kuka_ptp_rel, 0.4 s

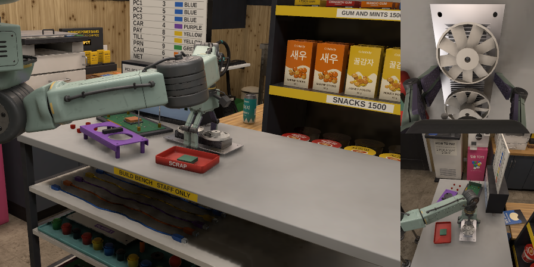R joints 50 101 -89 91 101 -91 -56, 775 -32 16, 0 0 -100, 99 13 0, 100. Torso joints 619. Base. Camera -124 -876 400, 69 66 -29, 70 -72 4

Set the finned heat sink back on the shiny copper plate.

PTP_REL {A1 -2.36, A2 6.73, A3 4.76, A4 -4.52, A5 6.52, A6 -5.77, A7 3.61}
GRIP(87.9)
